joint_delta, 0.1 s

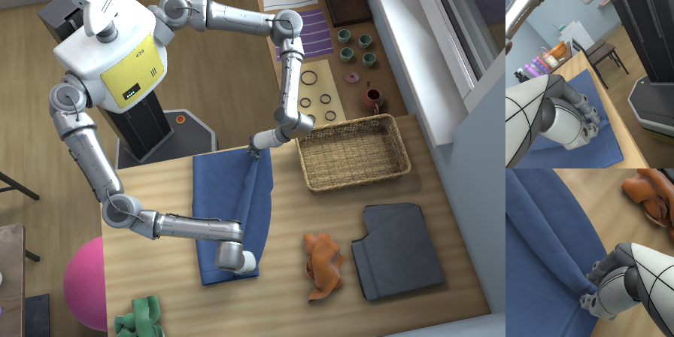R joints 70 35 -61 59 79 -80 -18, 762 -232 29, -29 -38 -88, 53 70 -48, 2, tips 18 44 133, 25 62 135, 6 63 135, -11 58 131. L joints 64 54 -67 96 128 -73 -83, 539 143 26, -12 -16 -98, 60 78 -20, 0, tips 19 -50 132, 26 -61 136, 6 -59 136, -11 -52 131. Torso joints 663. Base. Camera 1029 -347 1534, -28 26 -92, 74 67 -4

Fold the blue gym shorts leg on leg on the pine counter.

R504490499486499501496498t501516493i498489496m500494497r500500500 L500501502494502493496500t501487495i496516494m501506497r500500500 B500500500
